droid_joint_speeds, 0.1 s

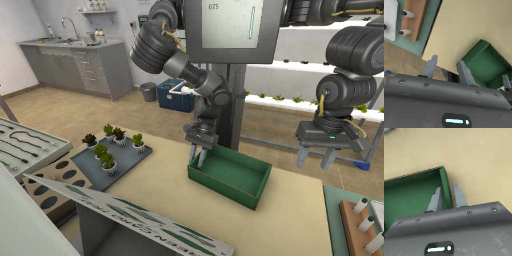R joints 83 -7 -130 106 -75 -34 51, 435 -83 45, 40 -17 -90, -37 -93 1, 28. L joints 96 33 -112 102 -71 1 -20, 514 255 169, 0 1 -100, 4 -100 -1, 50. Torso joints 825. Base. Camera 926 26 533, -81 -20 -55, -21 98 -4

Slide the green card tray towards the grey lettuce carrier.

[0.05, 0.53, 0.46, -0.08, 0.51, 1.05, -0.94, 0.93, 0.00, 0.04, 0.00, 0.03, 0.01, -0.01, -0.01, 0.55, 0.001, 0.000, 0.000, 0.00]
